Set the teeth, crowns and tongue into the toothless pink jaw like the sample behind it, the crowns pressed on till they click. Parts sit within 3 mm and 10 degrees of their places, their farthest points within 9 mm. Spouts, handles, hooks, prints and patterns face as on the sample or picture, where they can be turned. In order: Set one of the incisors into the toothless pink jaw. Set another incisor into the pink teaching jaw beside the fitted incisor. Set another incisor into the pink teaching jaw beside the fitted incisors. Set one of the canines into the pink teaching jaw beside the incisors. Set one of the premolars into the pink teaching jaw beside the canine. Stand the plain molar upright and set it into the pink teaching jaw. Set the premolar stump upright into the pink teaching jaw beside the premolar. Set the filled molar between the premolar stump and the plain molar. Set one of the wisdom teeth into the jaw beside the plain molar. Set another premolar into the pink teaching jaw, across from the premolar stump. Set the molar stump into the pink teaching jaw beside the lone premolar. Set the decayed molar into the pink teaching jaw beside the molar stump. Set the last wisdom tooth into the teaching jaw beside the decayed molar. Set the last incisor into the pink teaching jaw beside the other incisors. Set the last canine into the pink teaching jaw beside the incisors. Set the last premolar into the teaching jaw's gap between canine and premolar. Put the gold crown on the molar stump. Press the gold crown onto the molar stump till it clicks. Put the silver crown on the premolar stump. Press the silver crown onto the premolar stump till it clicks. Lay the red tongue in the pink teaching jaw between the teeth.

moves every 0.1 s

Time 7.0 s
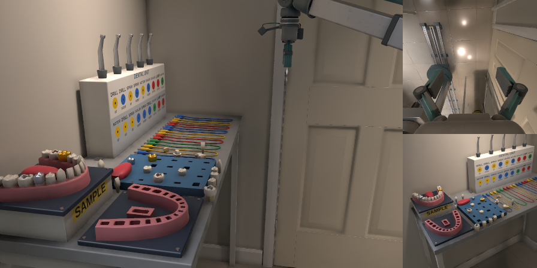C518 R577531548500600500521500598096e592482529

hold
B504500500
B513500500
B527500500
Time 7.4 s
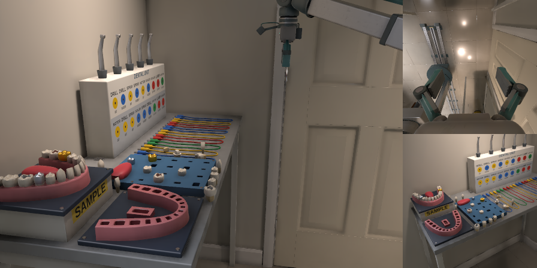C518 R575531548500600500521500598096e590482529

B541500500
B553500500
B561500500
B565500500
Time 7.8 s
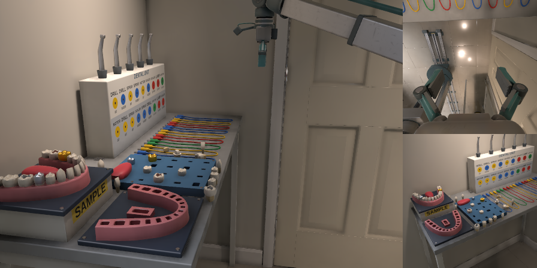C518 R553531553500600500521500598096e571482533

B567500500
B565500500
B560500500
B551500500
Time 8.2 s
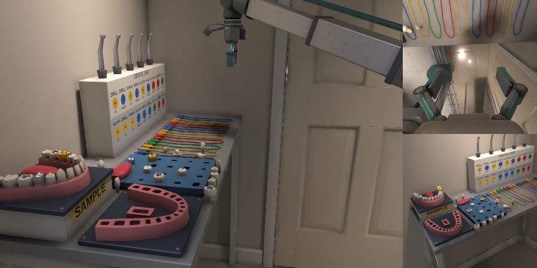C518 R527531558500600500521500598096e545482539

B541500500
B528500500
B514500500
hold
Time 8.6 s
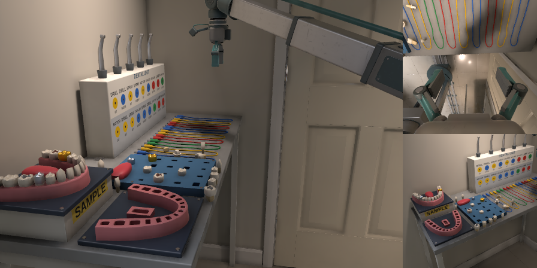C518 R517531561500600500521500598096e532482542

hold
hold
hold
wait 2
R499501494
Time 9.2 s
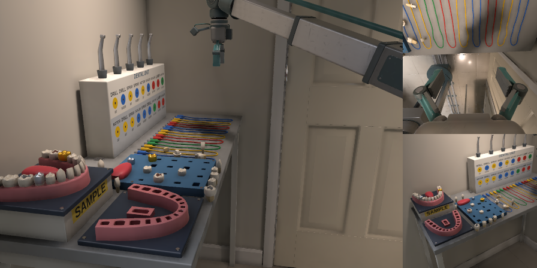C518 R518531560500600500521500598096e533482542

R497503486
R494505471
R490508457
R487511442
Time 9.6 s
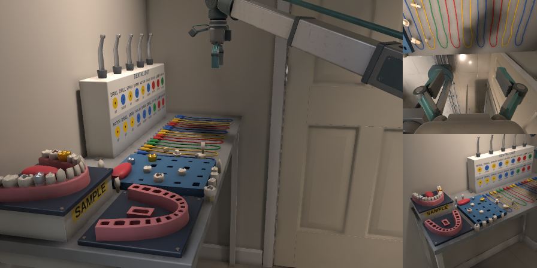C518 R516532554500600500521500598096e531483535

R485513431
R484514424
R483514421
R483514421
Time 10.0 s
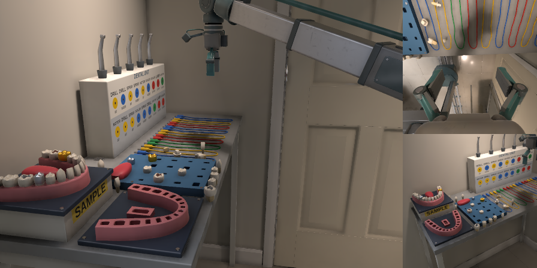C518 R511537531500600500521500598096e527487514

R482514421
R483515421
R483515420
R483515420
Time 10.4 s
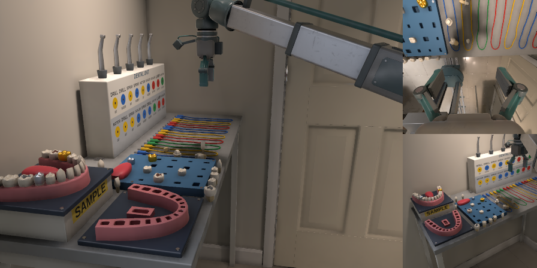C518 R505541506500600500521499598096e523492491

R482514420499501500500
R482514421
R482514421
R483515421
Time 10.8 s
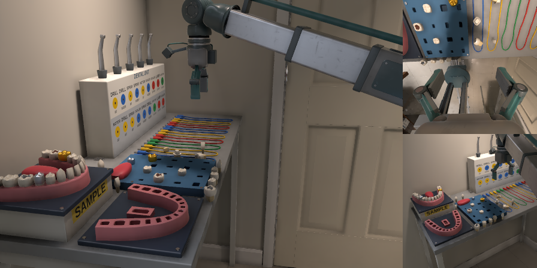C518 R499546481500600500522500598096e519496469

R483515421
R484514427
R486512436
R490509451
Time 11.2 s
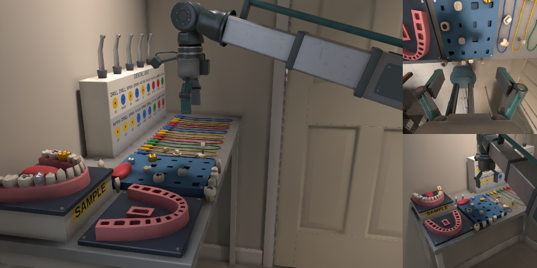C518 R493550458500600500522500597096e515500448

R493506466
R496503481
hold
R499501497500500500500
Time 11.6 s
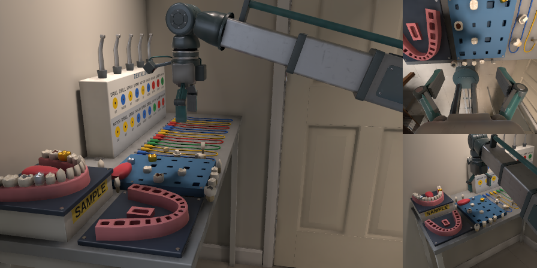C518 R491552449500600500522500597096e513502441

hold
R500500500
hold
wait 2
R501500501
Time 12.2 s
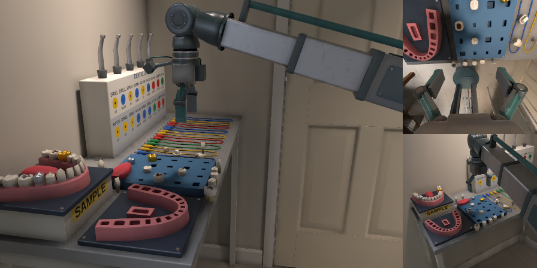C518 R491552449500600500522500597096e513502441

hold
hold
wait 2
R494498498500501500460
R487496496500502500460
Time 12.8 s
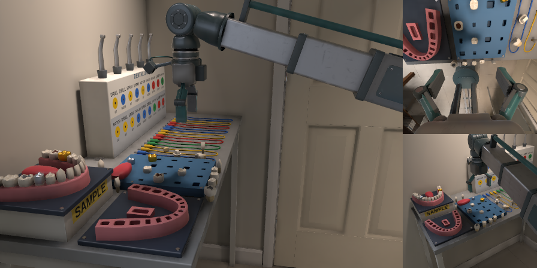C518 R491552449500600500522500597096e513502441

R472492492500509500460
R459488489500516500500
R443483485500526500460
R434481482500532500460
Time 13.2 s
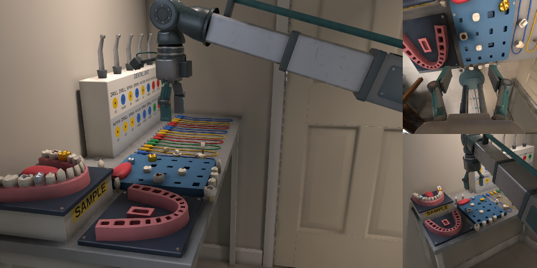C518 R480548447500600500536500593064e503498439

R433481481500532500462
R439483482500529501500
R453486487500520501500
R467490491500512501500
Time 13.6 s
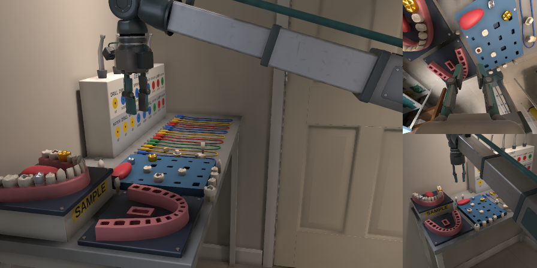C518 R460543441500600500564500577026e483493435

R481494495
hold
hold
hold
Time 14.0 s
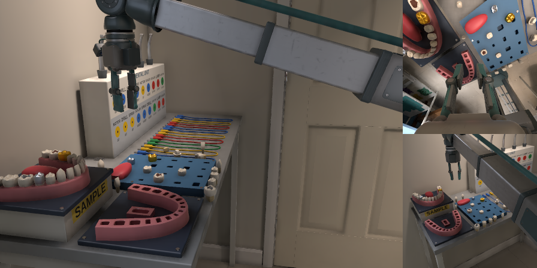C518 R456541440500600500567500574026e479491434

hold
R503495504
R507491510
R516490525500498500500
R526493540500496500500
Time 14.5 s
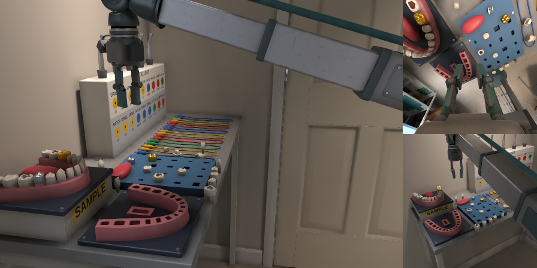C518 R458539444500600500566500575026e481490436

R536496556500491500500
R543498566500487500500
R547499572500484500500
R549500574500483500500
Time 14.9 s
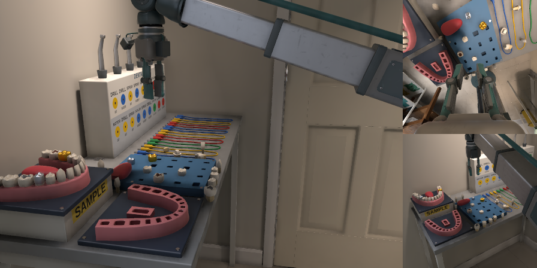C518 R472538464499600500556500583026e492489453

R549502575500482499500
R549505574500482499500
R547514573501481499500
R545525570501481500500
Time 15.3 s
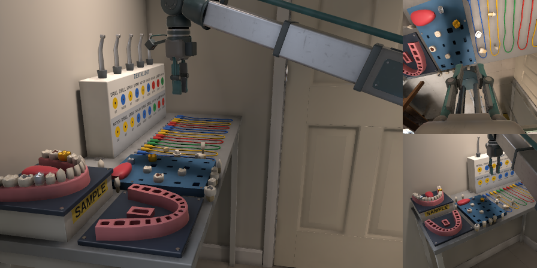C518 R487541487500600500538500592026e506490473

R541540563501481500500
R536553555500481500500
R529567543500482500500
R521575533500483500500
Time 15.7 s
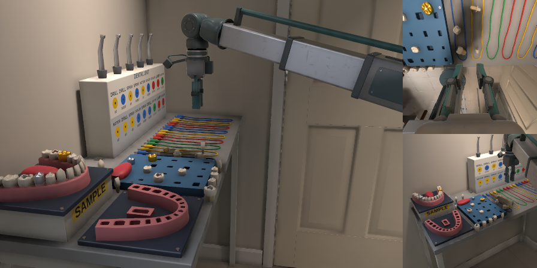C518 R499557504500600499518501598026e517503489

R514577521501486500500
R509572513501490500500
R505557506
R503540503
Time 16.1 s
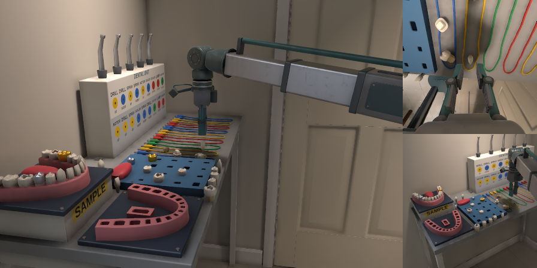C518 R502579508500600500508500600026e521523493

R501522501
hold
hold
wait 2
R500504500
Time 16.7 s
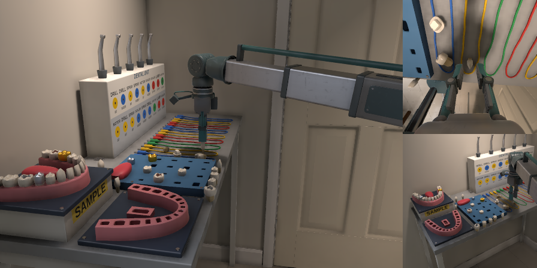C518 R502583509500600500507500600026e521528493

R500509500
R500515500
R500518501
R500516501
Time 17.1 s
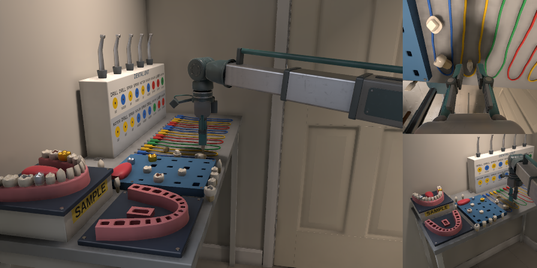C518 R502587509500600500508500600026e521531493

R500512500
R500507500
hold
hold
